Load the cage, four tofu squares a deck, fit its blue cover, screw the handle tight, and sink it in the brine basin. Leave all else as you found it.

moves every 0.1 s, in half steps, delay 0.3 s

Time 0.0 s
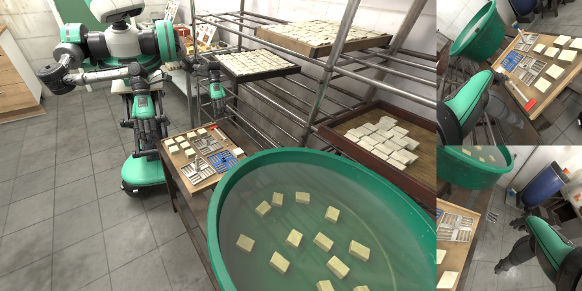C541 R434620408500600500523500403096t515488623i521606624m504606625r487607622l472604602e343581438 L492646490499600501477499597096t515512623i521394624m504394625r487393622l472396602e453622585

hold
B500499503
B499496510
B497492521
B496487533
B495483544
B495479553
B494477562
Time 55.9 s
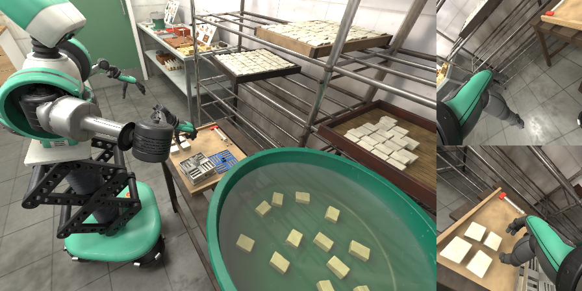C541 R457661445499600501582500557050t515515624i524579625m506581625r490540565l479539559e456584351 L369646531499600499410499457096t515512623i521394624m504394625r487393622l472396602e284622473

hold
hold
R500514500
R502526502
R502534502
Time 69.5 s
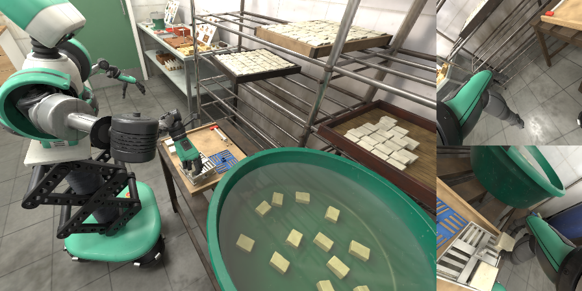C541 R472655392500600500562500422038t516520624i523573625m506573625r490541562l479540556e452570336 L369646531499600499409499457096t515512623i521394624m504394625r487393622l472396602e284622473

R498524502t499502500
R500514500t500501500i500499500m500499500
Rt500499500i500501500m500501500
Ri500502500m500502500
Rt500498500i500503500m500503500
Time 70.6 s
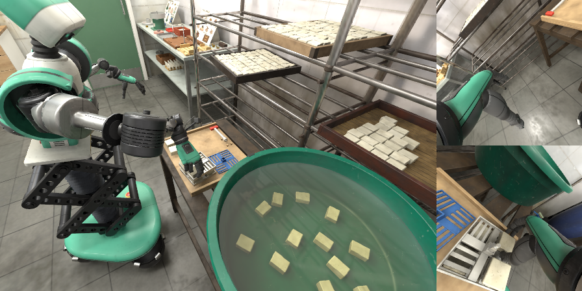C541 R473662395500600500562500422046t515516624i523577625m506577626r490541562l479540556e454573342 L369646531499600499409499457096t515512623i521394624m504394625r487393622l472396602e284622473

R498482500l500500501
R496468501500498500500t500499500i500501500m500501500r500499501
R482462509500488500500
R462466519500474500500i500501500
R435478532500456500500e501486504
R414492545500440500500e506490520
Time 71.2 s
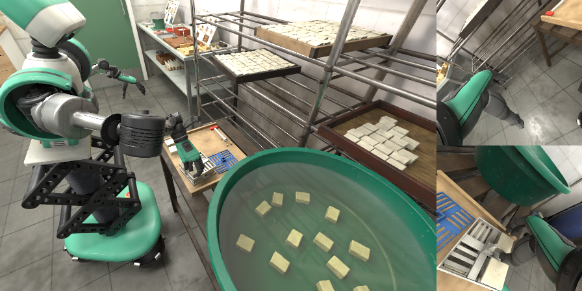C541 R472659396500600500563500422049t515515624i523578625m506579626r490541565l478539559e454572341 L369646531499600499409499457096t515512623i521394624m504394625r487393622l472396602e284622473

R410498556500432500500e512494535
R415500563500430500500e514498545
R429500572500430500500e514498554
R444500581500430500500e513494559
R462500595500430502500e513486561
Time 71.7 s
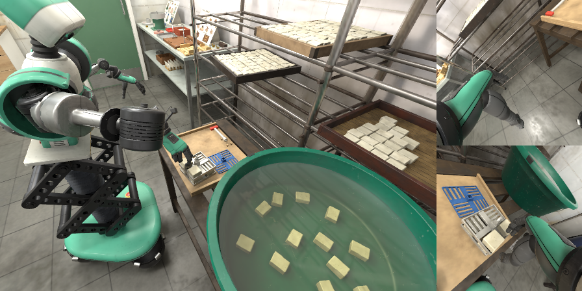C541 R456654404500600500588500453051t515514624i523579625m506580626r490540566l478540559e455569344 L369646531499600499409499457096t515512623i521394624m504394625r487393622l472396602e284622473

R475500601502430502500e507484558
R487502589502430500500e503482537
R492508572502434500500e501484518
R495528558502456500500
R496548552502480500500
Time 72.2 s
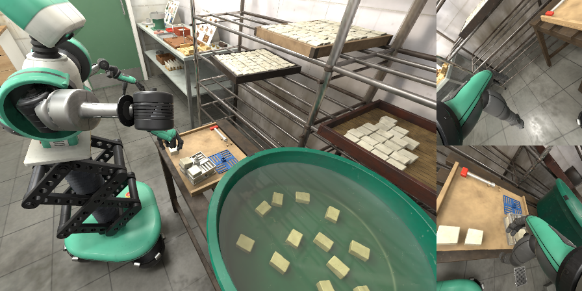C541 R443655425500600499599500512051t515514624i523579625m506580626r490540566l478540559e458567359 L369646531499600499410499457096t515512623i521394624m504394625r487393622l472396602e284622473

R499554536
R503542519
R502524502
hold
hold
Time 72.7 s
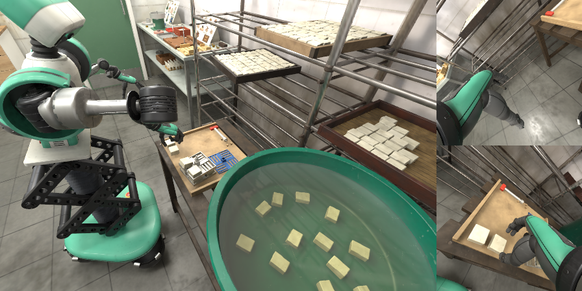C541 R441663440500600499590500543051t515514624i523579625m506580626r490540566l478540559e458570368 L369646531499600499409499457096t515512623i521394624m504394625r487393622l472396602e284621473

hold
hold
R500514502
R500526502500498500500e499534494
R498534500500496500500
R500530498
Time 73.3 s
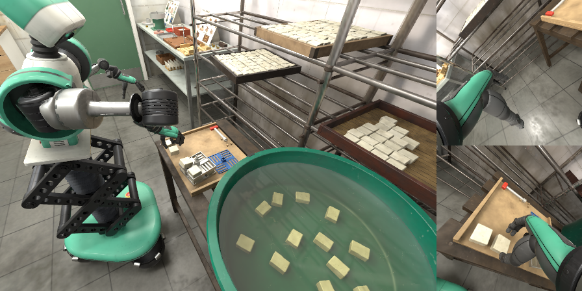C541 R441666441500600500590500543051t515514624i523579625m506580626r490540566l478540559e458573369 L369646531499600499409499457096t515512623i521394624m504394625r487393622l472396602e284621473

R500520500
hold
hold
Rt500503500i500498500m500497500
Rt500505500i500495500m500495500
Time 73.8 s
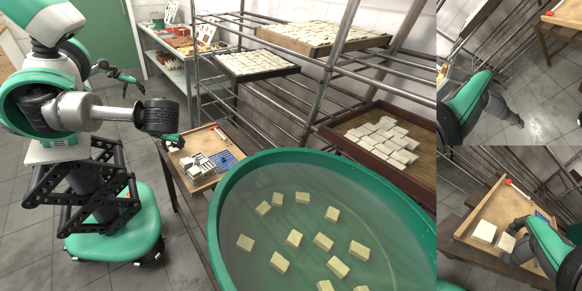C541 R441672441500600500590500544051t515514624i523579625m506580626r490540566l478540559e458579368 L369646531499600499410499457096t515512623i521394624m504394625r487393622l472396602e284622473

Rt500505500m500495500
Rt500505500i500496500m500495500
Rt500501500i500496500m500494500
Rt500502499i500499500m500498499
Ri500501500m500500499r500500499l501500499
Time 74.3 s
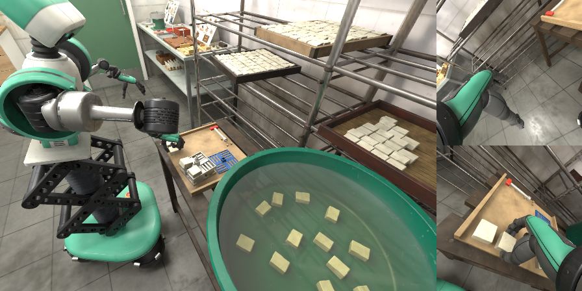C541 R441673441500600500590500544042t515518624i523575625m506575626r490540566l478540559e458579369 L369646531499600499409499457096t515512623i521394624m504394625r487393622l472396602e284622473

Ri500501500r500501498l501500498
Rt500504500i500499500m500499500
Rt500503500m500498500r500500498
Rm500497500l500500499
hold
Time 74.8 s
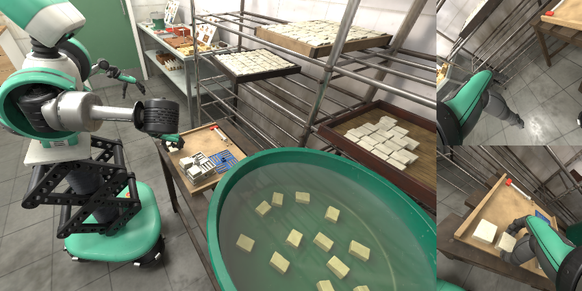C541 R441673441500600500590500544041t515519624i524575625m506575625r490541564l479540558e458579369 L369646531499600499409499457096t515512623i521394624m504394625r487393622l472396602e284622473

R500488500
R500470500
R504442499
R509414498e503440472
R532402494500496500500
R565410488500492500500
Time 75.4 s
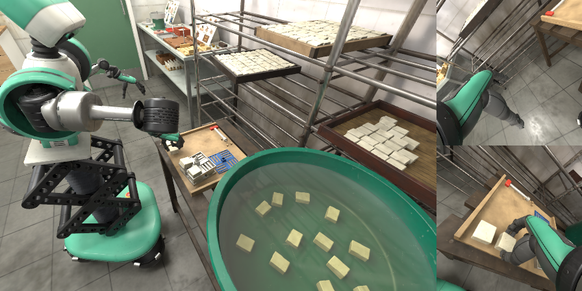C541 R441670441500600500590500544040t515519624i524574625m506574626r491540563l479540556e458578368 L369646531499600499409499457096t515512623i521394624m504394625r487393622l472396602e284622473

R599438480500490500500
R621468472500488500500
R624492458500488502500e478500412
R617498441500488500500e471518405
R601500419500488500500e462524399
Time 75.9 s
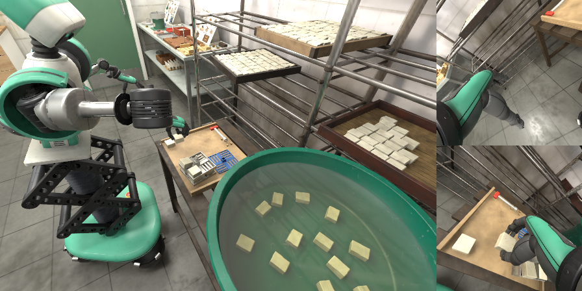C541 R453650439500600500588500548040t515519624i524574625m506573626r491540563l479540556e457564354 L369646531500600499409499457096t515512623i521394624m504394625r487393622l472396602e284622473

R585500398500486498500e449528395
R570502391500488498500e442528399
R557506395500488498500e443518416
R540518418500492500500
R525528454
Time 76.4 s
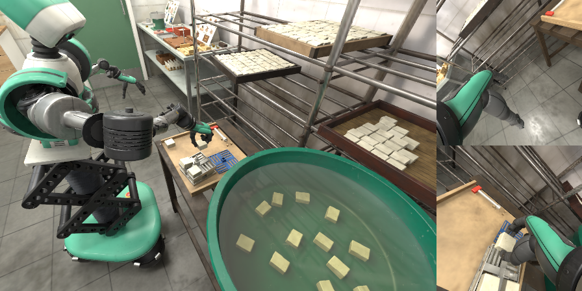C541 R480649422500600500582501558040t515519624i524574625m506573626r491540563l479540556e449567330 L369646531499600499409499457096t515512623i521394624m504394625r487393622l472396602e284622473

R510530481
hold
hold
hold
hold
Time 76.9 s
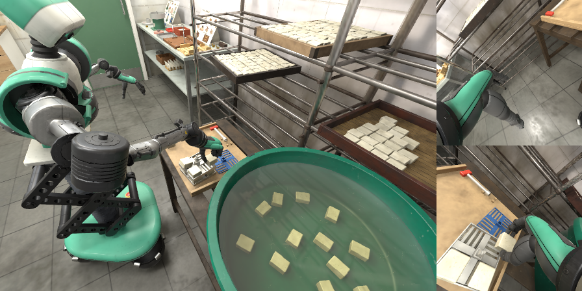C541 R490654405500600500578500562039t515519624i524574625m506573626r491540563l479540556e441571318 L369646531499600499409499457096t515512623i521394624m504394625r487393622l472396602e284621473

hold
R489508502
R477516504
R477524504
R485524501
